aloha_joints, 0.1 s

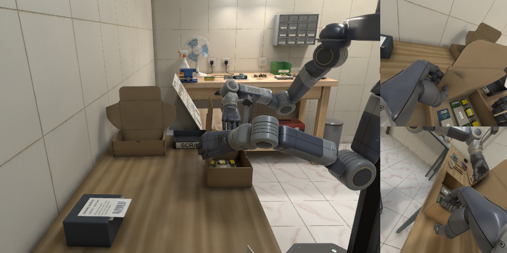R joints 49 41 -62 84 83 -86 -70, 459 -123 881, 2 21 -98, 2 98 21, 45, tips 15 16 124, 21 77 125, 5 76 125, -13 78 121, -27 80 110. L joints 5 24 5 88 49 -74 13, 565 91 950, 1 -82 -57, -100 -1 0, 8, tips 16 -43 118, 21 -65 123, 4 -67 123, -13 -68 122, -28 -71 109. Torso joints 586. Base. Camera 628 901 1289, 1 -95 -32, -100 -1 -1
[0.086, 0.421, 0.090, 1.540, 0.850, -1.297, 0.230, 0.08, 0.016, -0.043, 0.118, 0.021, -0.065, 0.123, 0.004, -0.067, 0.123, -0.013, -0.068, 0.122, -0.028, -0.071, 0.109, 0.851, 0.721, -1.074, 1.459, 1.454, -1.502, -1.225, 0.47, 0.015, 0.016, 0.124, 0.021, 0.077, 0.125, 0.005, 0.076, 0.125, -0.013, 0.078, 0.121, -0.027, 0.080, 0.110, 0.586, 0.000, 0.000, 0.000]

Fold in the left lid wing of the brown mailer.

[0.068, 0.425, 0.080, 1.534, 0.834, -1.276, 0.251, 0.00, 0.017, -0.050, 0.116, 0.021, -0.054, 0.121, 0.004, -0.064, 0.123, -0.013, -0.065, 0.122, -0.028, -0.067, 0.109, 0.837, 0.722, -1.092, 1.436, 1.426, -1.497, -1.222, 0.50, 0.015, 0.017, 0.124, 0.021, 0.077, 0.125, 0.004, 0.079, 0.129, -0.013, 0.078, 0.121, -0.027, 0.080, 0.109, 0.585, 0.000, 0.000, 0.000]
